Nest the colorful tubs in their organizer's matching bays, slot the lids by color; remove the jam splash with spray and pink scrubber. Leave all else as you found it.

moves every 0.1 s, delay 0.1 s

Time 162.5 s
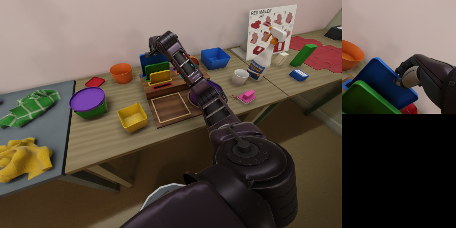C554 R478582406485589543462455581000t512532604i520545605m504543605r492536547l482535543e536585326 E464553

R498513503498500499500
R499508500
R500503499
R500500498500500500500
hold
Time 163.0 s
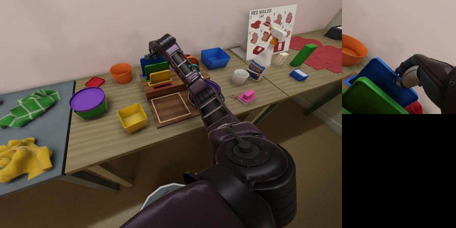C554 R478587407486591539461459583000t512532604i520545605m504543605r492536547l482535543e534585326 E464553

hold
R500499499t500509497i499495498m500494497
Rt500499500i500499500m500499500
Rt500498500i500502500m500502500
Rt500496500i500504500m500504500
Rt500490500i500512500m500513499r500500501l500500501
Rt500490500i500511500r500500503l500499504
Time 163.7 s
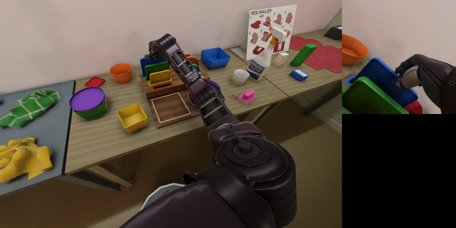C554 R478587408486591539461459583004t512529604i520547605m504546605r492536547l482535543e534585326 E464553

Rt501495500i500507500m501508500r500499504
Rr500498506
Rl501498503
Rl501499503
R500497497r500500502
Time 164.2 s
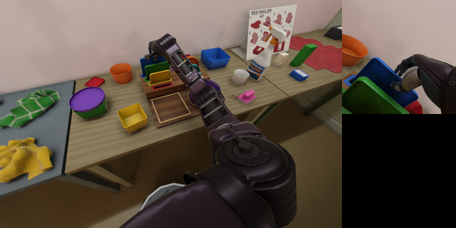C554 R478588407486591539461459583023t513521604i520557605m505557605r492534553l482533547e534585326 E464553

R501493494
R502486493l500500501
R502478495
R501473496
R500473497
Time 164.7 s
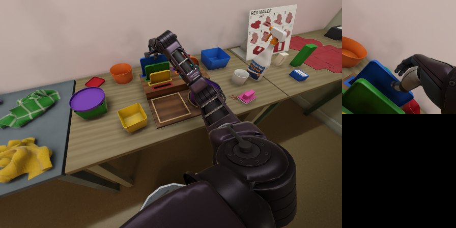C554 R478583406486591539461459583023t513521604i520557605m505557605r492534555l482533550e535583327 E464553

R500479497
R500488498
hold
hold
hold
